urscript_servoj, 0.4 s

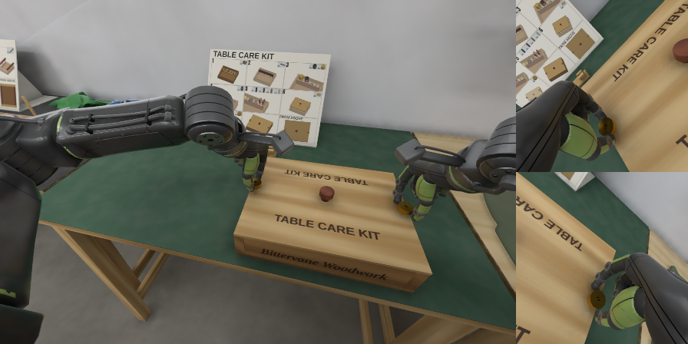R joints 97 56 -79 121 -111 87 -116, 465 -204 88, -1 0 -100, 100 0 -1, 14, tips 2 26 125, 28 65 125, 7 45 69, -10 42 62, -22 41 55. L joints 100 44 -83 119 70 -82 64, 467 110 91, 1 0 -100, -98 21 -1, 11, tips 15 -29 124, 15 -65 125, 7 -45 63, -10 -43 56, -22 -42 51. Torso joints 235. Base. Camera 105 19 416, 76 18 -63, 22 -97 0
servoj([1.6892, 0.9836, -1.3818, 2.1193, -1.9453, 1.5107, -2.0205]) # right
rq_move(219) # right
set_thumb([0.002, 0.026, 0.125]) # right
set_index([0.028, 0.065, 0.125]) # right
set_middle([0.007, 0.045, 0.069]) # right
set_ring([-0.010, 0.042, 0.062]) # right
set_little([-0.022, 0.041, 0.055]) # right
servoj([1.7513, 0.7621, -1.4561, 2.0715, 1.2164, -1.4245, 1.1204]) # left
rq_move(226) # left
set_thumb([0.015, -0.029, 0.124]) # left
set_index([0.015, -0.065, 0.125]) # left
set_middle([0.007, -0.045, 0.063]) # left
set_ring([-0.010, -0.043, 0.056]) # left
set_little([-0.022, -0.042, 0.051]) # left
set_torso([0.235])
set_base([0.000, 0.000, 0.0000])

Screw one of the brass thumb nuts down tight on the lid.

rq_move(255) # right
set_thumb([0.008, 0.041, 0.124]) # right
set_index([0.025, 0.051, 0.122]) # right
set_middle([0.007, 0.045, 0.070]) # right
servoj([1.7492, 0.7633, -1.4576, 2.0728, 1.2141, -1.4228, 1.1206]) # left
rq_move(255) # left
set_thumb([0.015, -0.040, 0.121]) # left
set_index([0.017, -0.053, 0.122]) # left
set_little([-0.021, -0.042, 0.051]) # left
set_base([0.000, 0.000, -0.0001])
